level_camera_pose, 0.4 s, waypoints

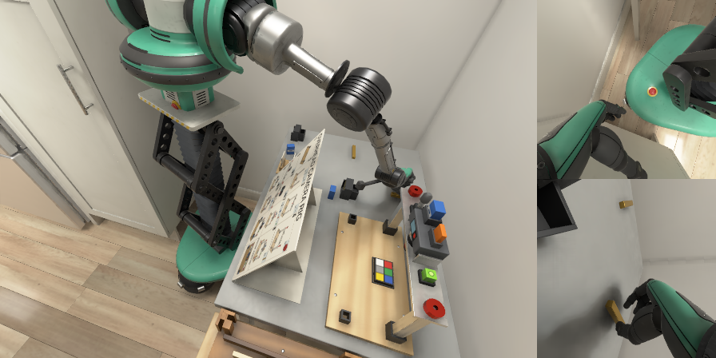R 509 657 585, 63 76 -16, 26 0 97, 14, tips 15 28 125, 15 69 125, 6 44 75, -10 40 66, -21 39 59. L -384 968 971, -46 76 -46, -65 -64 -41, 96, tips 15 12 123, 21 -106 124, 4 -106 125, -13 -107 122, -28 -104 102. Base. Camera 1484, 2 72 70, 100 -3 0
R627664396563576484526500597014t500500500i500500500m500500500r500500500l500500500 L404742493454576454435436459096t500500500i500500500m500500500r500500500l500500500 B500500500

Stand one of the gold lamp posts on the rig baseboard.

R627668396563576483526500597004t500508500i500494500
